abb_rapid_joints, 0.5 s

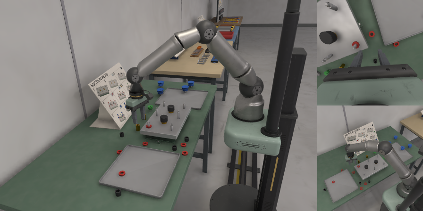R joints -32 36 -2 87 1 57 47, 535 292 130, 0 0 -100, 29 96 0, 45. Torso joints 522. Base. Camera 60 1218 700, 33 -84 -44, -94 -35 -5
MoveAbsJ [-32.0,35.9,-1.9,87.3,1.1,57.0,46.8], vmax, fine, tool0;
g_MoveTo 45.5;
Set_torso [522.3];
Set_base [0.0,0.0,0.0];

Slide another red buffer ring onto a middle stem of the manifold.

MoveAbsJ [-34.8,53.3,1.4,62.6,-1.3,64.0,39.9], vmax, fine, tool0;
Set_base [0.0,0.1,0.0];
